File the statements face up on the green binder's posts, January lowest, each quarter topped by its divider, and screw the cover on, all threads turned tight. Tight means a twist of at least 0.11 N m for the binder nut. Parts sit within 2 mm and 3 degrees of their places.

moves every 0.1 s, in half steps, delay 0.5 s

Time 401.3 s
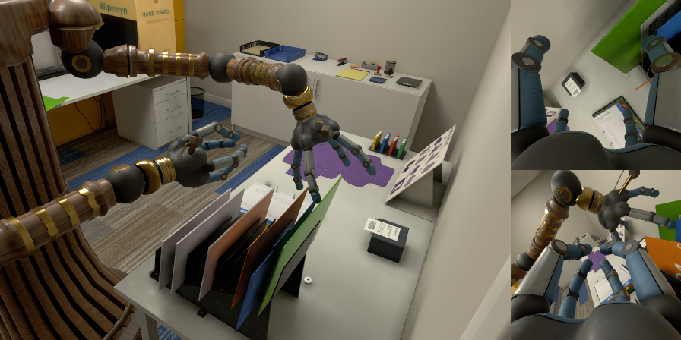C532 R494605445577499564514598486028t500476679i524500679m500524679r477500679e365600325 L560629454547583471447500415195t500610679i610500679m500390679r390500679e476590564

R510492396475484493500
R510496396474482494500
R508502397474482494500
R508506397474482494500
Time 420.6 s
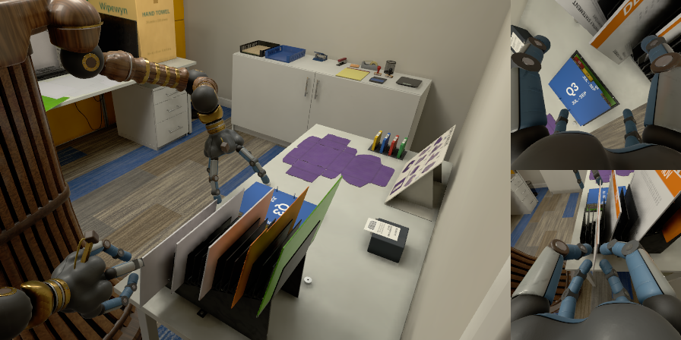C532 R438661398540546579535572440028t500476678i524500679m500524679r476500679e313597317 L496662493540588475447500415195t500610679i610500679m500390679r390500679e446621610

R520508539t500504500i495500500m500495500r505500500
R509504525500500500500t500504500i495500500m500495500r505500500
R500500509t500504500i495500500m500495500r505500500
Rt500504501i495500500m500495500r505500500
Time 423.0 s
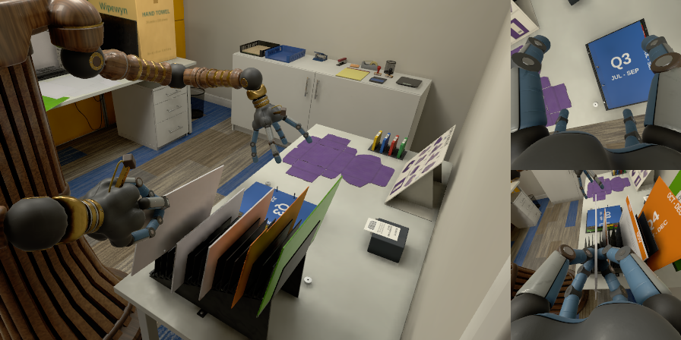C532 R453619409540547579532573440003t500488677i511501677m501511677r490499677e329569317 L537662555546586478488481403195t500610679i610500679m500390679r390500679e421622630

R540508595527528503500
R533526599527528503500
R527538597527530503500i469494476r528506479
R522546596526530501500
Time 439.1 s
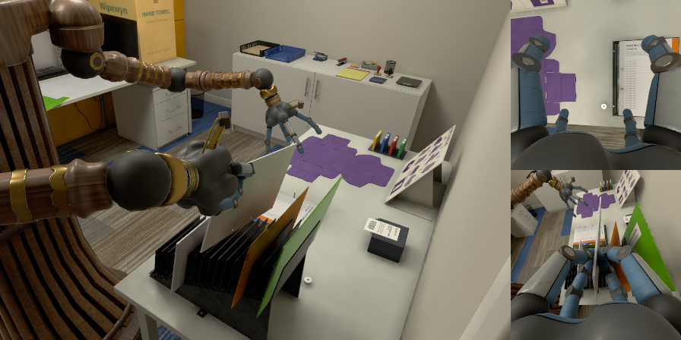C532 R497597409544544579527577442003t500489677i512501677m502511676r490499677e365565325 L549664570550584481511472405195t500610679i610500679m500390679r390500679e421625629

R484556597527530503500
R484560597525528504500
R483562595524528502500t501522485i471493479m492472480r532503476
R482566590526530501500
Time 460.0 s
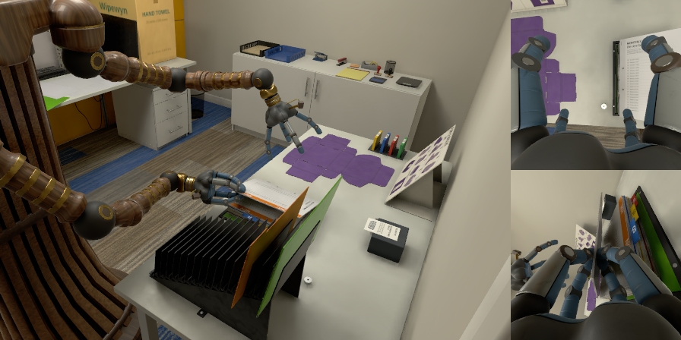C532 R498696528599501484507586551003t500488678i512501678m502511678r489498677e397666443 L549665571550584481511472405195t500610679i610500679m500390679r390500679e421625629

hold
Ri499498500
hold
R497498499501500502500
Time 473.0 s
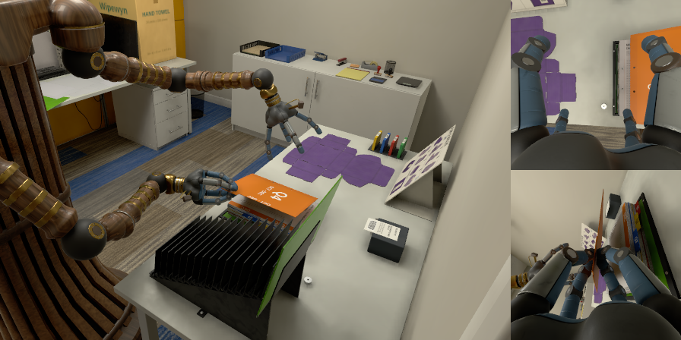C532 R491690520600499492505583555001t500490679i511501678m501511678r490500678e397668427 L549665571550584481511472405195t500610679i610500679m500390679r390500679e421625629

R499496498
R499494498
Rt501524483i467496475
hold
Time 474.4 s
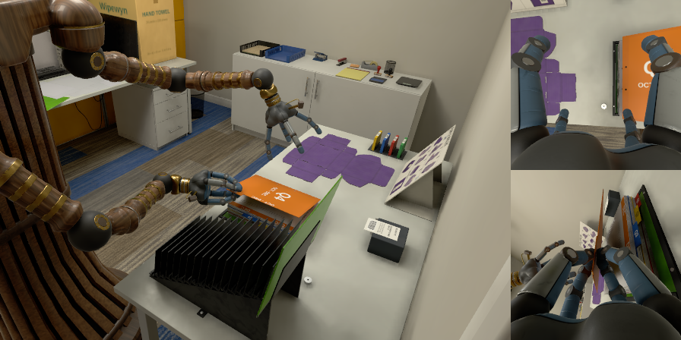C532 R495694526600499491505584554001t500490679i511500678m501510678r490500678e398667435 L549665571550584481511472405195t500610679i610500679m500390679r390500679e421625629

R498496501491500505500
R500496500
hold
hold
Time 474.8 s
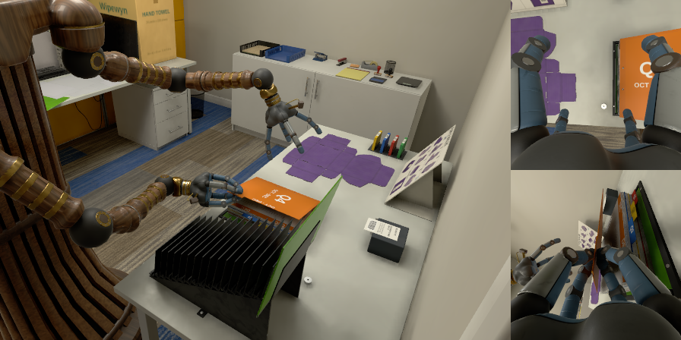C532 R495696526600500491505584554001t500490679i511500678m501510678r490500678e398667436 L549664570550584481511472405195t500610679i610500679m500390679r390500679e421625629

Rt501519487i474497482m498473481r524501483
Rt500507496i491499495m499490495r509500495
Rt500499500i501500500m500501500r499500500
Rt500499500i501500500m500501500r499500500
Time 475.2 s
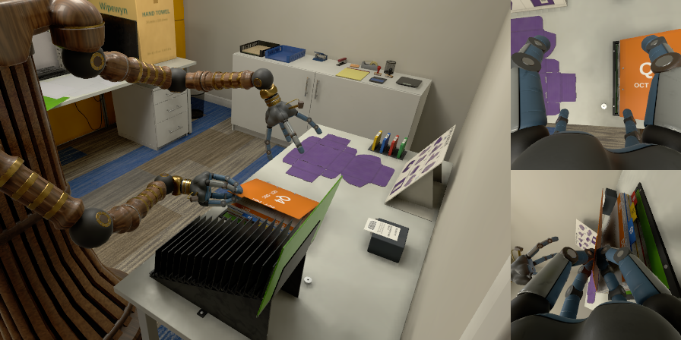C532 R495696526600502491503586551001t500490679i511500678m501510678r490500678e398667436 L549664571550584481511472405195t500610679i610500679m500390679r390500679e421625629

Rt500499499i501500499m500501499r499501499
Rt500499499i501500499m499501499r499500499
Rt500495499i505499499m499505499r495500499
Rt500488500i511499500m499512500r488500501
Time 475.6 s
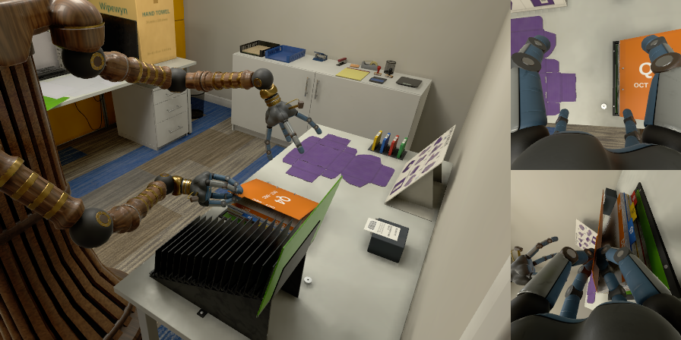C532 R495696526600502491503586551003t500489679i512500679m501511679r489499678e398667436 L549664571550584481511472405195t500610679i610500679m500390679r390500679e421625629

Ri511499500m499512500
Rt500494500i506500501m499507501r494500501
Rt500499500i503500501m500502501
Ri500500501
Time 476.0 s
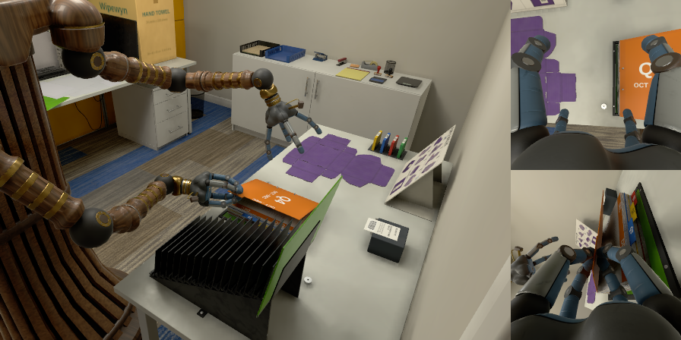C532 R495696526600502491503586551009t500486679i515501678m501515678r486499678e398667436 L549664571550584481511472405195t500610679i610500679m500390679r390500679e421625629

R497500499501500502500t500501500
R491504500503496514500
R485504502508492526500e500502472
R482504501511490531500e500502468
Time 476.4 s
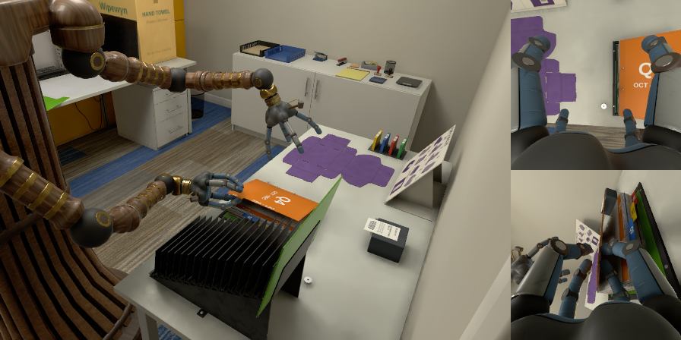C532 R495696526600502491503586551029t500476679i525500679m500524679r476500679e398667436 L549664571550584481511472405195t500610679i610500679m500390679r390500679e421625629

R483502503509490532500
R483504503509490532500i499499499
R485504502512490533500
R485504502512490533500
R486504503510492529500
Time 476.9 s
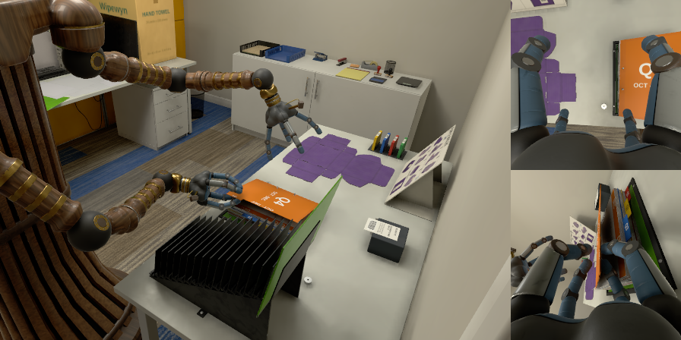C532 R494698527599515495490583554028t500476679i525500680m500524679r476500679e398667430 L549664571550584481511472405195t500610679i610500679m500390679r390500679e421625629

R495502503506496519500
R504500502502498508500
R505498502
R495496496
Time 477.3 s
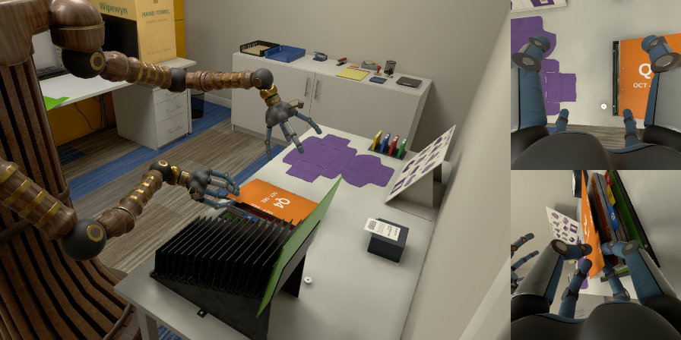C532 R490700528592539504466573559028t500476679i524500679m500524679r476500679e396668424 L549664571550584481511472405195t500610679i610500679m500390679r390500679e421625629

R463496475
R436494456499498498500
R445468455496496493500
R470436464493492488500e499494454
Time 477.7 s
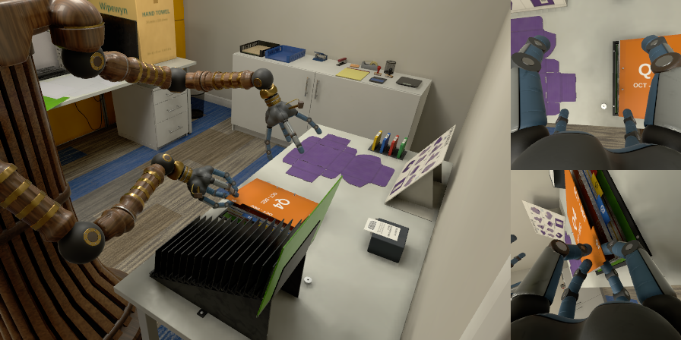C532 R490701529587549509456567560028t500476679i524500679m500524679r476500679e397667423 L549664571550584481511472405195t500610679i610500679m500390679r390500679e421625629

R495414471490488483500e522474453
R508402473487486477500e529466449
R512398468486482476500e531458441
R511400459483480475500
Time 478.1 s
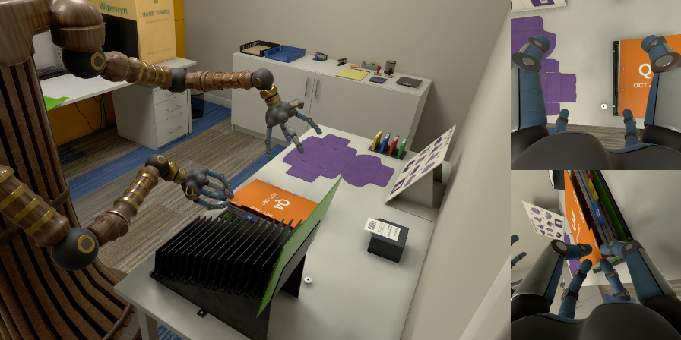C532 R481700523587549510456567559028t500476679i524500679m500524679r476500679e391672414 L549664570550584481511472405195t500610679i610500679m500390679r390500679e421625629

R514402448483480475500
R514406444483480475500
R517410440483478475500
R519414436484478477500
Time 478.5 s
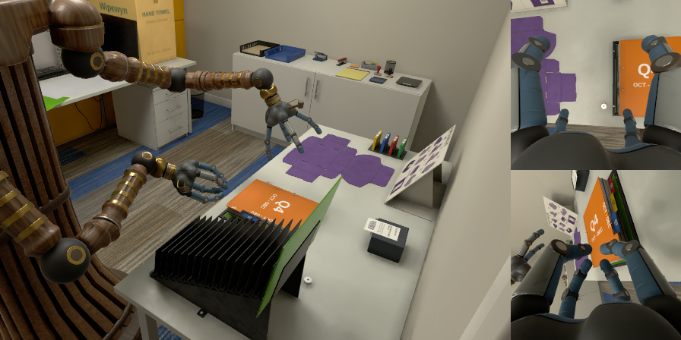C532 R481681517592537515461577549028t500476679i524500679m500524679r476500679e396665402 L549665571550584481511472405195t500610679i610500679m500390679r390500679e421625629

R520418429483480478500
R519422425483482478500
R519426420484482479500
R518428418485480481500
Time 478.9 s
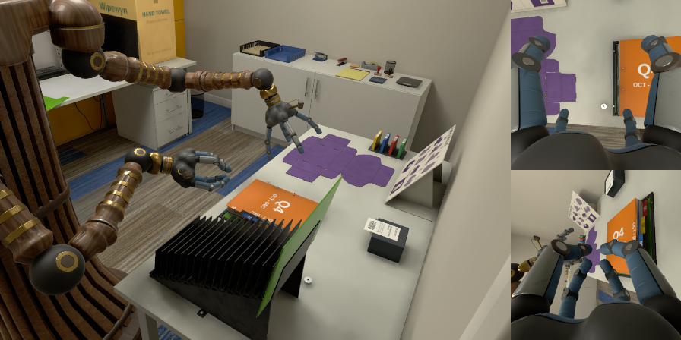C532 R484660506594522526470589533028t500476679i524500679m500524679r476500679e400652383 L549664570550584481511472405195t500610679i610500679m500390679r390500679e421625629

R519432416483480482500
R521434412483482482500
R522438409481482483500
R521442408482482485500
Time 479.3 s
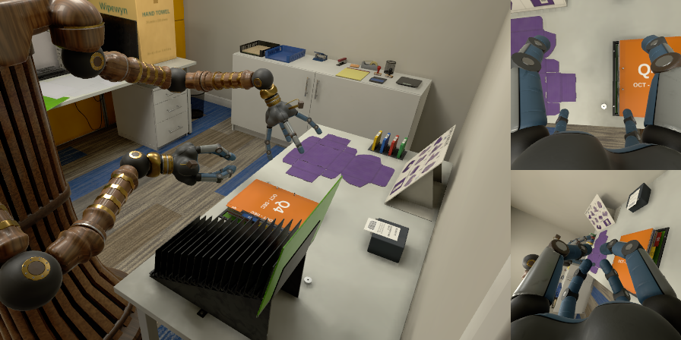C532 R489642491592511538482597517028t500476679i524500679m500524679r476500679e398634360 L549664570550584481511472405195t500610679i610500679m500390679r390500679e421625629

R522444405482482485500
R521446403480482486500
R521450403479482487500
R521454403480482489500
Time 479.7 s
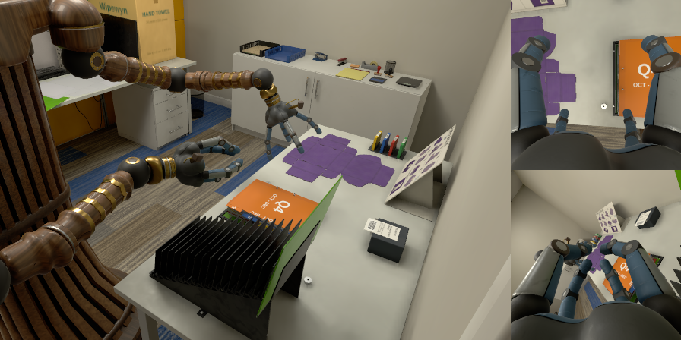C532 R493627473587504549494600502028t500476679i524500679m500524679r476500679e388613341 L549664570550584481511472405195t500610679i610500679m500390679r390500679e421625629

R522458400480480489500
R521460399478480490500
R520464397476482490500
R520466397476482490500
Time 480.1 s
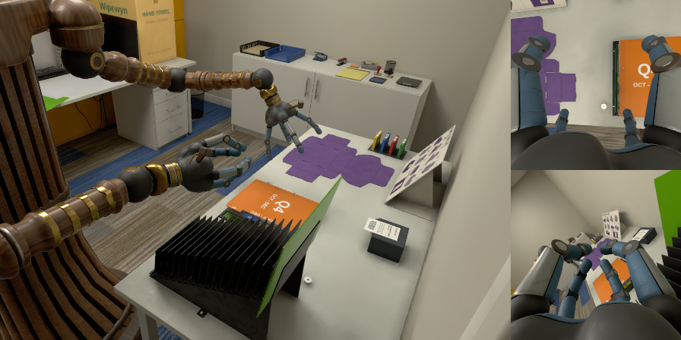C532 R498615452580504560505599487028t500476679i524500679m500524679r476500679e375597329 L549664570550584481511472405195t500610679i610500679m500390679r390500679e421625629

R520470397476480490500
R519474395474480491500e508494502
R519480395474480491500e519480505
R519484395473480492500e531476510
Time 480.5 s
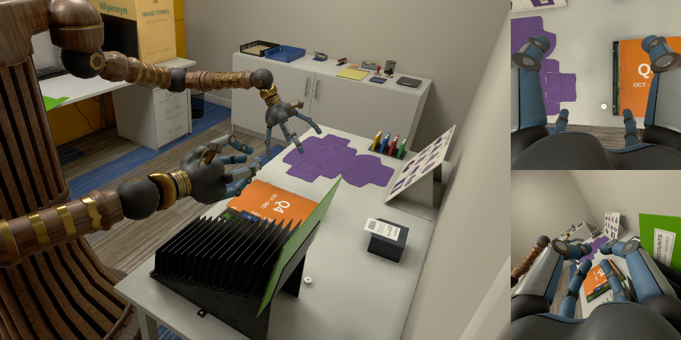C532 R503607431571509570516595472028t500476679i524500679m500524679r476500679e365594324 L549664570550584481511472405195t500610679i610500679m500390679r390500679e421625629

R519490395473478492500e544478517
R517496396473478492500
R515508397471478493500
R513520401471478493500
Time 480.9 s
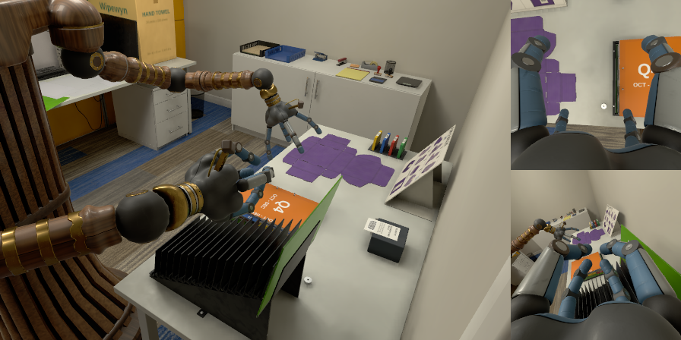C532 R508601408561519577527586458028t500476679i524500679m500524679r476500679e365592324 L549665570550584481511472405195t500610679i610500679m500390679r390500679e421626629

R507540411472482495500
R500556424476486495500
R494560448485492497500
R492556474493496499500
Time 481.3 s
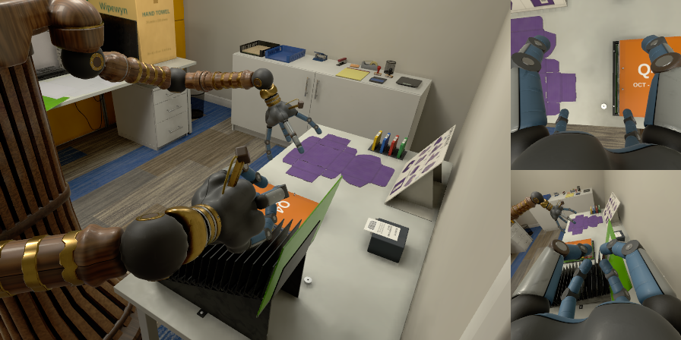C532 R512600384549531581540574447028t500476679i524500679m500524679r476500679e373587327 L549664570550584481511472405195t500610679i610500679m500390679r390500679e421626629

R492534491
R496512500498500501500e510496506
hold
hold
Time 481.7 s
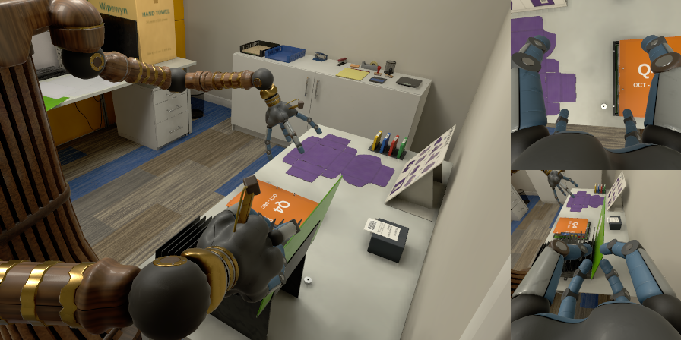C532 R513611365541544580550562440028t500476679i524500679m500524679r476500679e381587331 L549665570550584481511472405195t500610679i610500679m500390679r390500679e421626629

R497498499
hold
hold
hold
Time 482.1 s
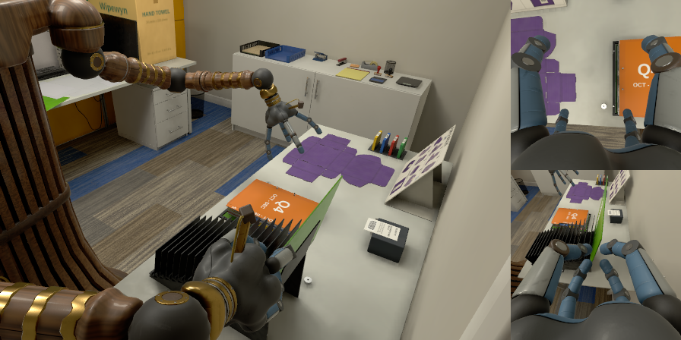C532 R512617363540546580551561439028t500476679i524500679m500524679r476500679e381588332 L549664570550584481511472405195t500610679i610500679m500390679r390500679e421625629

hold
R504504507505506509500
R511508515508512518500
R516510523511514524500
R520510530513512523500
R524510539508508514500
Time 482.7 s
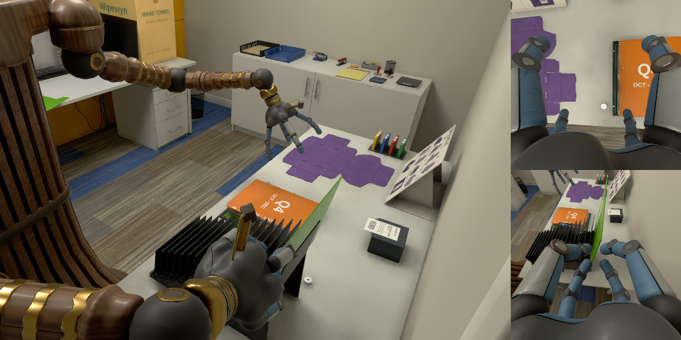C532 R512617363540546579551561439028t500476679i524500679m500524679r476500679e381588332 L549664570550584481511472405195t500610679i610500679m500390679r390500679e421625629

R526510545t500502500i498500500m500497500r502500500
R524510551t500504500i495500500m500495500r505500500
R523510549t500504500m500495500
R523510544t500504500i495500500m500494500r505500500
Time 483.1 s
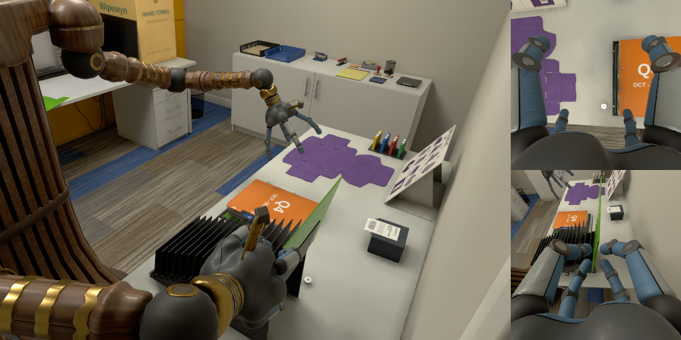C532 R515619367540546579537571440028t500476679i524500679m500524679r476500679e385587334 L549664570550584481511472405195t500610679i610500679m500390679r390500679e421625629

R520508539t500504500i495500500m500494500r505500500
R511504524t500504500i495500500m500494499r505500500
Rt500504500i495500500m500494499r505500500
Rt500505500i495500500m500494500r506500500
